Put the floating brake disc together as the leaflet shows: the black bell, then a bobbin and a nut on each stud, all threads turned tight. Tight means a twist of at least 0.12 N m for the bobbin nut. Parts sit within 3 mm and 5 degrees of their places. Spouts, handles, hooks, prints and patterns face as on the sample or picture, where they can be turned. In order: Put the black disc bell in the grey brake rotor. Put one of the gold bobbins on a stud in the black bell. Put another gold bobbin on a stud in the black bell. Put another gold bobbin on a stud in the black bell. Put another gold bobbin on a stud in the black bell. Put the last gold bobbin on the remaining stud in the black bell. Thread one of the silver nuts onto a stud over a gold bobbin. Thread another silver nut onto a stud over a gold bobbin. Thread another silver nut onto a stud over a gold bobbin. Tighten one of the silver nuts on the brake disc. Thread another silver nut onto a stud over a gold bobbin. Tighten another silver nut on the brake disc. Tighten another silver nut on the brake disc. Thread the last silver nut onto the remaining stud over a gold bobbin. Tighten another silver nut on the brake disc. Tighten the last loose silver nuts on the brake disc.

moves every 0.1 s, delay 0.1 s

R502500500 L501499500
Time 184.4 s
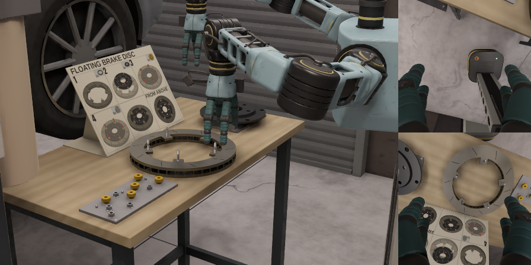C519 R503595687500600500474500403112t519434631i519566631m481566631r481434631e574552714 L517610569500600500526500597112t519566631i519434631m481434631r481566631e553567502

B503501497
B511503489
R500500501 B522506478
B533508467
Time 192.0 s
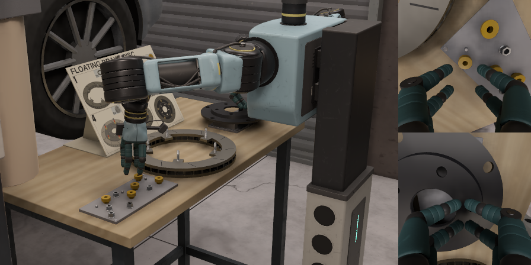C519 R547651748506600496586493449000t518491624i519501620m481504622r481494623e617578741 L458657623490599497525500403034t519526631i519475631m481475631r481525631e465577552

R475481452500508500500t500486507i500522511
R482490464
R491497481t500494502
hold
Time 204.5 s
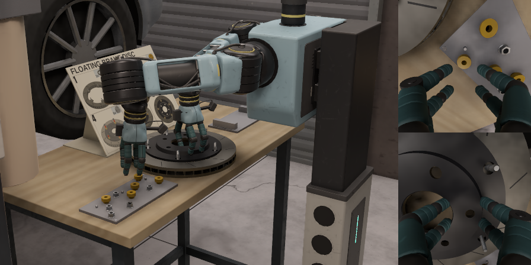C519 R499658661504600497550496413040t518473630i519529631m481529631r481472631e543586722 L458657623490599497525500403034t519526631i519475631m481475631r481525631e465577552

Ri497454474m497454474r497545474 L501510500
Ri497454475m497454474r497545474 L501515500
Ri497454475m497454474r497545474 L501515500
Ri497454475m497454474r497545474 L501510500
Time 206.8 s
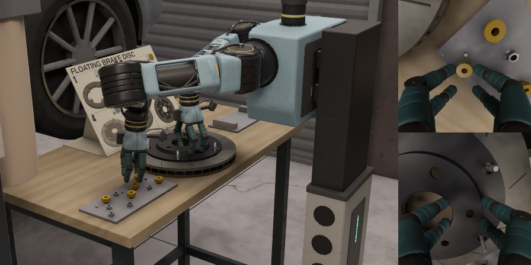C519 R499657661504600497550495413047t518469630i519532631m481532631r481468631e543586722 L458663623490599497526500404021t519518631i519481631m481482631r481518631e464579554

R502488501t501492500m500507500r500493500 L501498500t500492497i500513496m500512496r500488496
R505476506500495501500t501496500i500504500m500504500r500495500 L501494500t500485494i500523490m500518491r500482491
R509467513500488501500i500501500m500501500r500498500 L503488501t500483492i500526487m500521489r500479489
R517464527500475501500 L509477505500495500500t500487495i500520491m500511495r500489495
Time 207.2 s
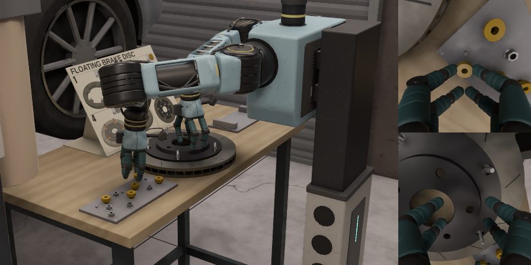C519 R500650663503600498555496416059t519462631i519538631m481537631r481462631e545582724 L458661623490599497526500404017t519516630i519483631m481494626r481506626e464579553

R525468540499464502500r500501500 L517467511500489500500t500489497i500518493m500505499r500495499
R532478553499453502500 L530462521500479500500t500491498i500516494m500503500r500497500e493486519
R537487561498447502500 L542462529500470500500t500492498i500514495m500502500r500498500e490485534
R540495565498444501500 L551471535500464500500t500493498i500511496m500499500r500501500
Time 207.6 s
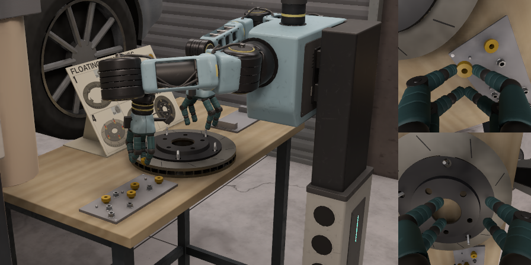C519 R510641680502600497589497455059t519463631i519538631m481537631r481463631e561576737 L467649629491599495547500412018t519517631i519483631m481493628r481507628e462574558

R541499567498443501500e574498528 L553481535500462500500t500495499i500508498m500497501r500503501
R540499568498443501500 L547489530500467500500t500496499i500506498m500496501r500504501
R540499569498443500500 L536496523500475499500t500497500i500505499m500495502r500505502
R539500570498443499500 L522501513500485499500i500504499m500495502r500505502
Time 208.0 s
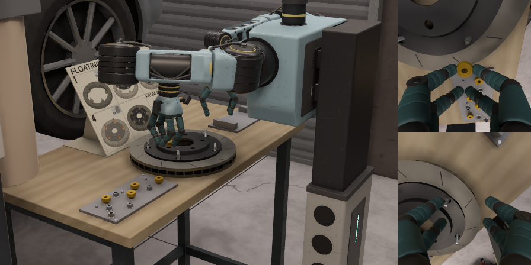C519 R524641704502600495597499524059t519463631i519538631m481537631r481463631e588576745 L484644640493599491579500438019t519518631i519482631m481490629r481510629e460573575

R538500571498443499500 L511503506t500498500m500495502r500505502
R536500569498446498500 Lt500498499i500503499
R532499564499451498500
R525500550499462498500 Lm500498500r500502500
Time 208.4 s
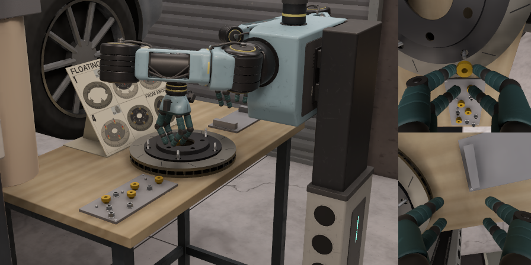C519 R537640729507600494562500579059t519463631i519538631m481537631r481463631e608577744 L486645642494599491582500443020t519518631i519482631m481486630r481514630e459573578

R517500535500474498500 Lt500499499i500503499
R509500519500486499500
R504499507501494499500 Lt500498500
Lt500495499i500508498m500505499r500495499
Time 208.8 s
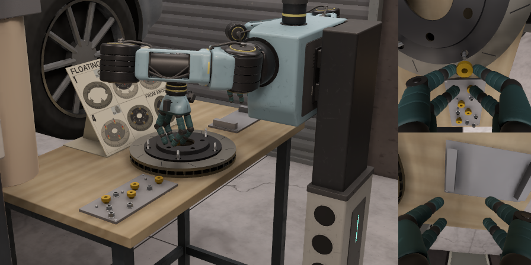C519 R541641738509599495541501591059t519463631i519538631m481537631r481463631e613577743 L486645642494599491582500443020t519518631i519482631m481485630r481516630e459573578

Lt500491498i500513496m500510497r500490497
Lt500491497i500514495m500510496r500490496
R500500499 Lt500494497i500510496m500504498r500496498
L500499499500499500500t500496498i500508497m500498500r500502500
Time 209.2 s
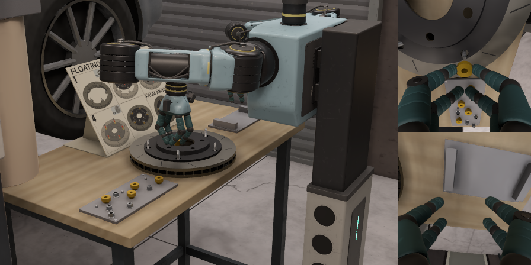C519 R542641738510599496541500591059t519463631i519538631m481537631r481463631e612577743 L486645642494599491582500443018t519517631i519483631m481493627r481507627e459573578

L501502500t500497499i500505498m500495502r500505502
L503505502500500500500t500498500i500504499m500494503r500506503
L503508503t500496499i500506498m500497501r500503501
L502509502i500507498m500501500r500499500
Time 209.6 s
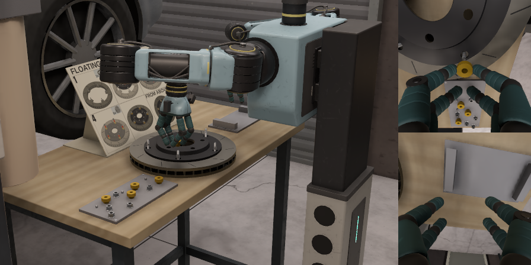C519 R541641738510599496541500591059t519463631i519538631m481537631r481463631e612577743 L487646643494599491582500443019t519518631i519482631m481488630r481512630e459574580

L501509500t500496499i500506498m500501500r500499500
L501508499t500497499i500505498m500499500r500501500
L501509499
L501511499t500498500i500504499m500497501r500503501
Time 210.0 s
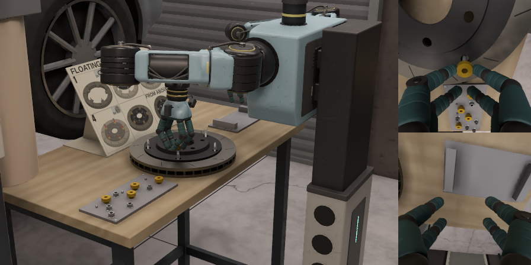C519 R541641738510599496541500591059t519463631i519538631m481537631r481463631e612577743 L487650643494599491582500443019t519518631i519482631m481488629r481512629e459576580

L500512499
L500513498t500496499i500507498m500501500r500499500
L500512498i500506498
L501510499t500497499i500505499m500501500r500499500
